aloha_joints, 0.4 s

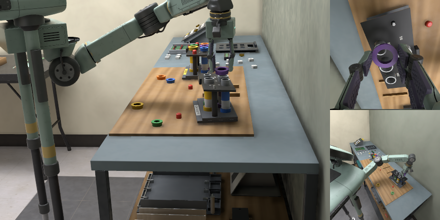R joints 15 116 83 64 74 111 51, 616 -436 184, 7 7 -99, -73 69 0, 44. Torso joints 572. Base. Camera -180 -1604 502, 43 85 -31, 89 -46 -5
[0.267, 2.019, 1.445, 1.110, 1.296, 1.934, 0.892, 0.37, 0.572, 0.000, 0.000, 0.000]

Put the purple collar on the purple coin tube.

[0.164, 2.031, 1.429, 1.168, 1.334, 1.940, 1.106, 0.29, 0.572, 0.000, 0.000, 0.000]
